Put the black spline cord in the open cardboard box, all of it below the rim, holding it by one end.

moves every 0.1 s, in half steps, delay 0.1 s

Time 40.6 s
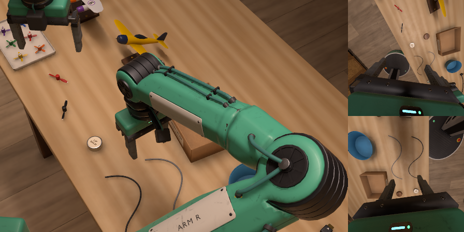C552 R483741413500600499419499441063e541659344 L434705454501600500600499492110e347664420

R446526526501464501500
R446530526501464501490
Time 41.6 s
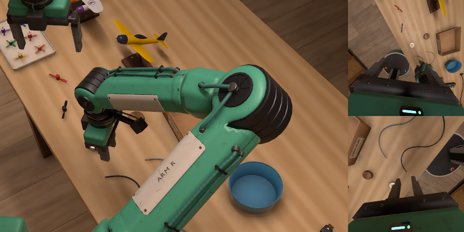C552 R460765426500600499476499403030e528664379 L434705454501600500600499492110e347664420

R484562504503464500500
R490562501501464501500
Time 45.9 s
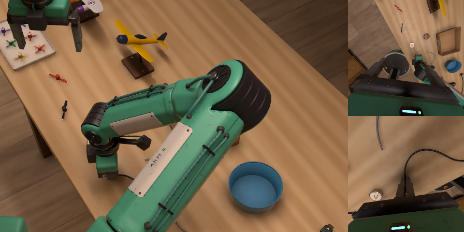C552 R459792427500600501511501401003e524677394 L434705454501600500600499492110e348664420

R508428446
R512424431499498499500
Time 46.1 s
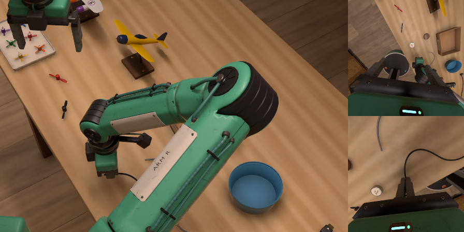C552 R460784423500600501510501401003e526673389 L434705454501600500600499492110e347664420

R514420424499496499500
R512420425499494499500
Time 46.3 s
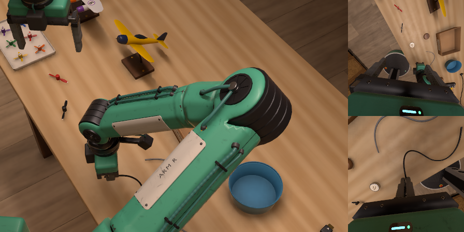C552 R462776416500600501511501401003e530669381 L434705454501600500600499492110e347664420

R512418428499492499500
R514416429499492499500e540494411
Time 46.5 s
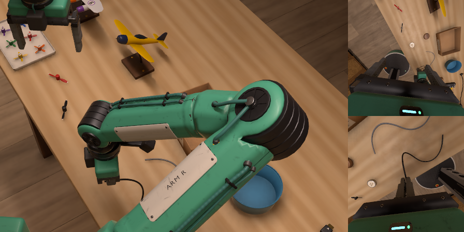C552 R463767408500600501513501401003e535665371 L434705453501600500600499492110e347664420

R512412436499492499500e538500413
R511408443499492499500e529500419
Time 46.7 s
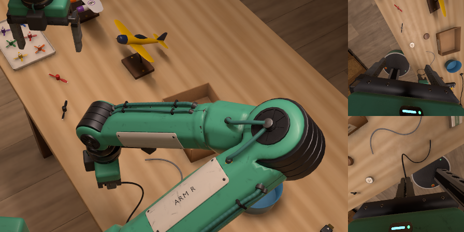C552 R465758400500600501516501401003e540665360 L434705454501600500600499492110e347664420

R507402453499494499500e521500428
R504396465499494499500e512498439
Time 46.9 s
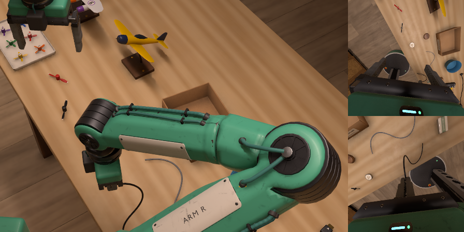C552 R466748394500600501519501402003e543665351 L434705453501600500600499492110e347664421

R501392479499492499500e504490453
R501392490499492499500e496484467
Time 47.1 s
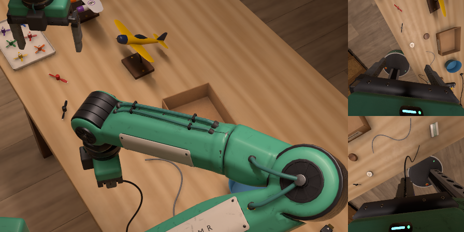C552 R467737390500600501521501402003e545665343 L434705453501600500600499492110e347664421

R510396510499494499500e494486480
R521402532499494499500
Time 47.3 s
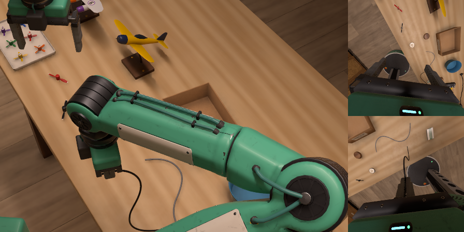C552 R467728389500600501524501403003e545663339 L434705453501600500600499492110e347664421

R537420556499492499500
R550442572500492500500
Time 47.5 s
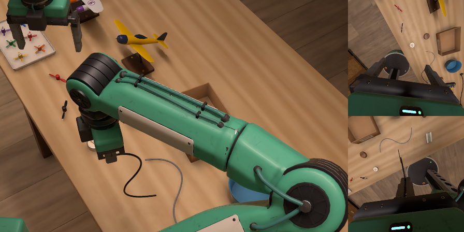C552 R470714392500600501527500404003e544662337 L434705453501600500600499492110e347664421

R557464582500492500500
R561478586501494499500
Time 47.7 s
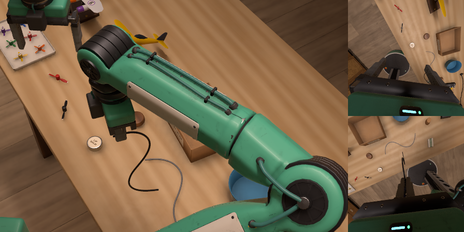C552 R475708400500600500530500405003e544662339 L434705454501600500600499492110e347664421

R563490587501494499500
R563496587501492499500
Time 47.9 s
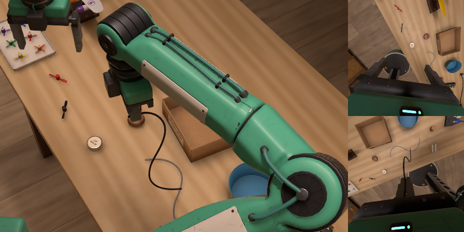C552 R482706409500600500532500405003e544662341 L434705454501600500600499492110e347664421

R561498589500492497500
R561498589500494497500e490504547
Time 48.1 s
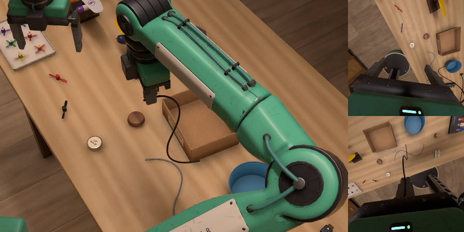C552 R487705416500600500534500406003e544663345 L434705454501600500600499492110e347664421

R557498582501494499500
R553498575501494499500
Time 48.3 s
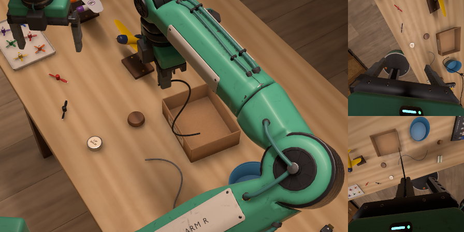C552 R496705429500600499538499407003e543663349 L434705454501600500600499492110e347664421

R546498565501496499500
R539498555501496499500
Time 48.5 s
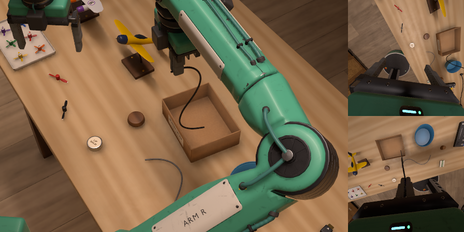C552 R502705437500600499540499408003e541663354 L434705454501600500600499492110e347664420

R531498545501496499500
R524500535
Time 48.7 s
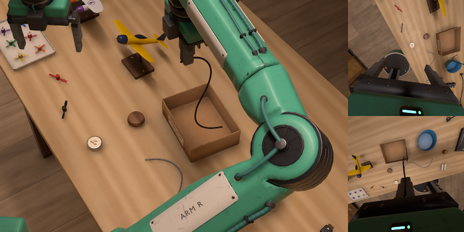C552 R507705443500600499541499409003e540663357 L434705454501600500600499492110e347664420

R516500524501498499500
R510498515
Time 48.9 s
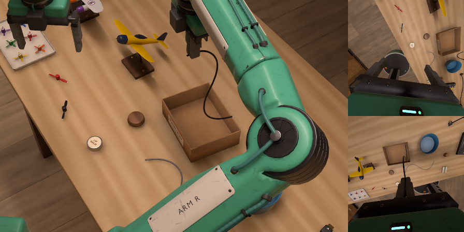C552 R510705447500600499542499409003e539663360 L434705454501600500600499492110e347664420

hold
R500498500
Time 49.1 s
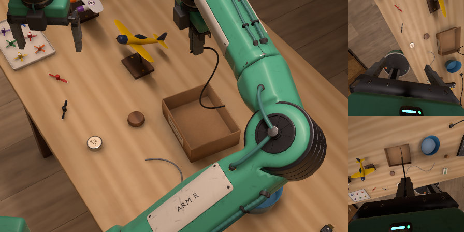C552 R511705449500600500543500410003e538663361 L434705454501600500600499492110e347664420

hold
hold
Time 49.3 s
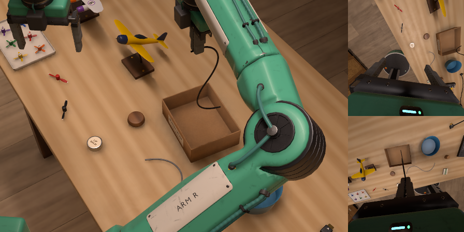C552 R511705450501600500543500410003e538663361 L434705454501600500600499492110e347664420

hold
hold
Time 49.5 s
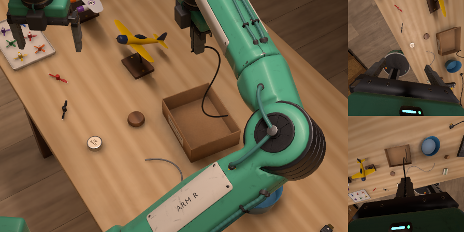C552 R511705450501600500543500410003e538663361 L434705454501600500600499492110e347664420

hold
hold
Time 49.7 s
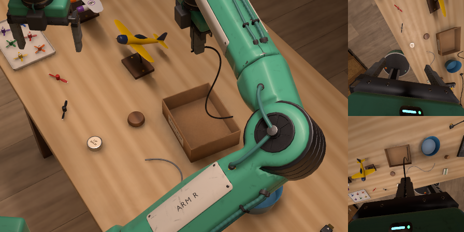C552 R511705450501600500543500410003e538663361 L434705454501600500600499492110e347664420

hold
hold
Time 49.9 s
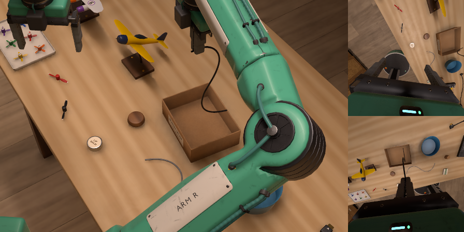C552 R511705450501600500543500410003e538663361 L434705454501600500600499492110e347664420

hold
hold
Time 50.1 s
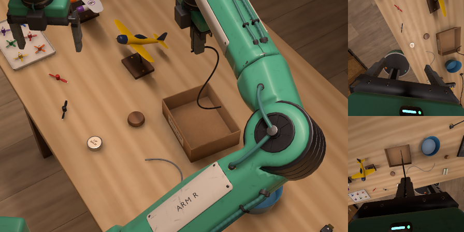C552 R511705450501600500543500410003e538663361 L434705454501600500600499492110e347664420

R499510496
R499528496500498500500
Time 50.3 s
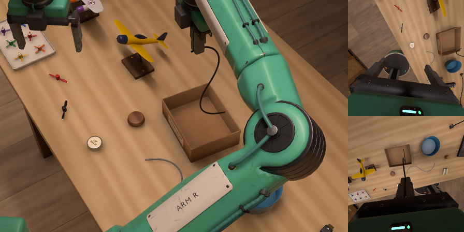C552 R511705450501600500543500410003e538663361 L434705454501600500600499492110e347664420

R500546494
R501560493
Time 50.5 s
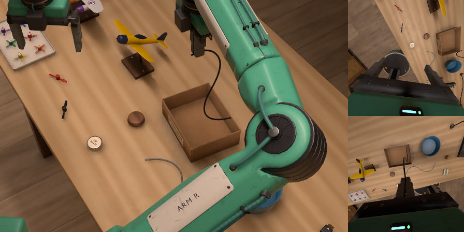C552 R511709449501600500543499410003e539664361 L434705453501600500600499492110e347664420

R501568490
R500572489
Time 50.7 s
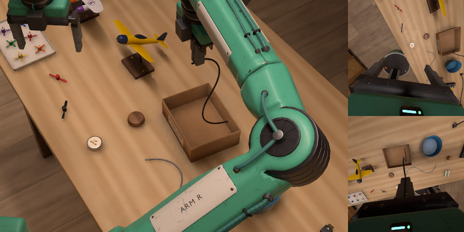C552 R512715449501600500544499410003e541667360 L434705454501600500600499492110e347664420

R499572496
R496572504
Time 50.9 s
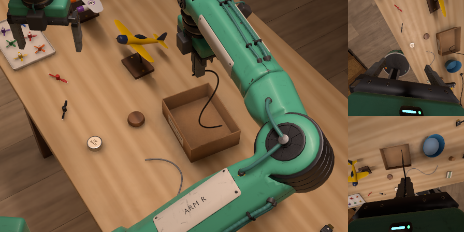C552 R512724448501600500543499410003e543670360 L434705454501600500600499492110e347664420

R492570517
R489568526
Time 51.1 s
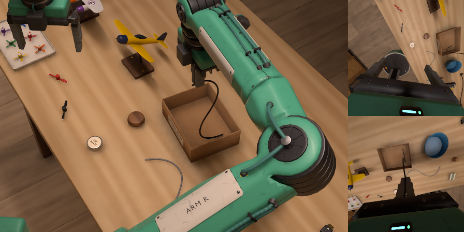C552 R512732448501600499543499410003e544672361 L434705453501600500600499492110e347664420

R486564531501500501500
R486562537e488522547
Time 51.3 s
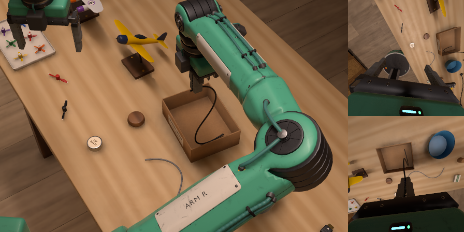C552 R511740451501600499543499410003e543674365 L434705454501600500600499492110e347664420

R486560540e483522551
R486560540e481520551
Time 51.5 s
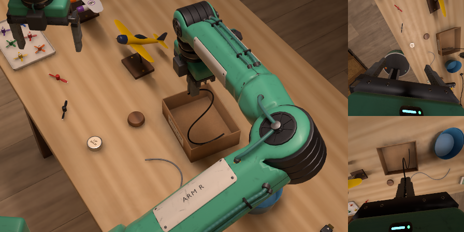C552 R510747455500600499543499410003e542676369 L434705454501600500600499492110e347664420

R483558540e479522552
R485560538e478524551
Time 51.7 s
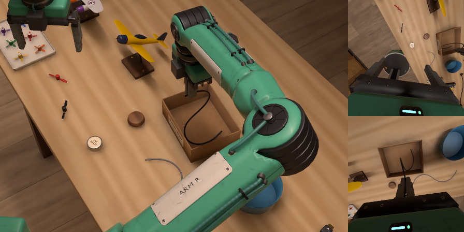C552 R508754460500600499543499410003e540678375 L434705454501600500600499492110e347664420

R485562535
R487564533
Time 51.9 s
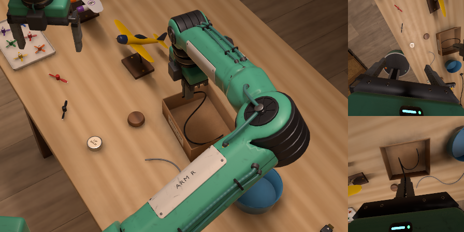C552 R507761465500600500543500410003e537680380 L434705454501600500600499492110e347664420

R490566527
R490568521
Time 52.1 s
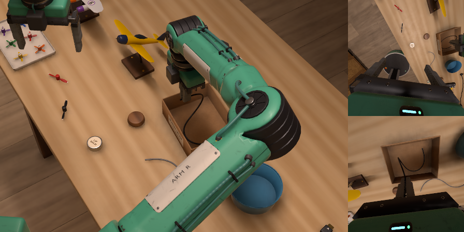C552 R506768468500600500543499410003e535683385 L434705454501600500600499492110e347664420

R492566514
R494560509e486528528
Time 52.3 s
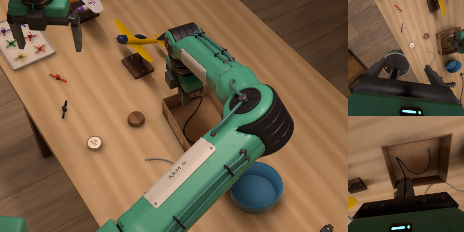C552 R505774471500600500543500410003e533686389 L434705454501600500600499492110e347664420

R497550503e482510524
R497540500e476498524
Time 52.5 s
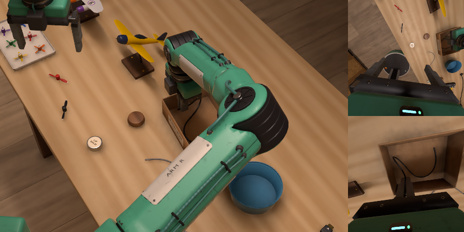C552 R504783472500600500543500410003e532689392 L434705454501600500600499492110e347664420

R497530497e479500521
R499522499e482498516
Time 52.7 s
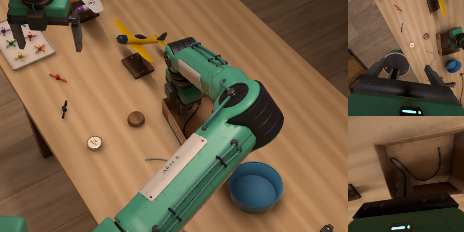C552 R504788473500600500543500410003e529689394 L434705454501600500600499492110e347664420

R499510499
hold
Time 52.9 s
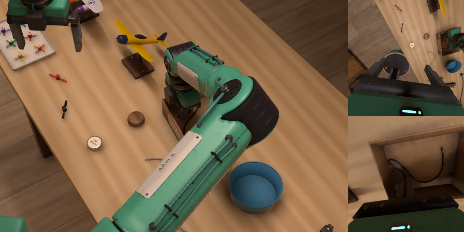C552 R504791473500600500543500410003e528688396 L434705454501600500600499492110e347664420

hold
hold
